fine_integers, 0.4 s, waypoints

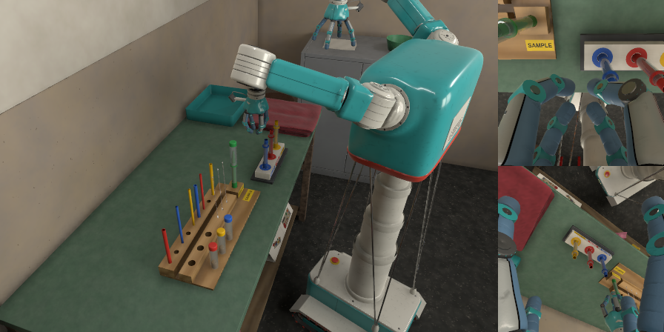R 359 -110 477, 0 0 -100, -19 98 0, 126, tips 0 -73 123, 72 0 123, 0 72 123, -72 0 123. L 447 231 232, 0 2 -100, 91 -42 -1, 21, tips 0 17 123, 17 0 123, 0 -17 123, -17 0 123. Base. Camera -255 1131 903, 51 -63 -59, -78 -63 -1
35922,-11000,47725,-2958,31265,-57,12610,0,-7257,12321,7237,0,12328,0,7239,12327,-7238,0,12328,44728,23128,23217,-26388,-16771,-183,2055,0,1710,12336,1668,0,12323,0,-1684,12310,-1653,0,12293,0,0,0

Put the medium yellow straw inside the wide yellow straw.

35925,-11002,47725,-2957,31265,-62,12610,0,-7253,12323,7235,0,12329,0,7235,12329,-7235,0,12329,47476,36814,25739,-26408,-16766,-36,2007,0,1707,12339,1770,0,12323,0,-1646,12327,-1656,0,12294,12,3,-5
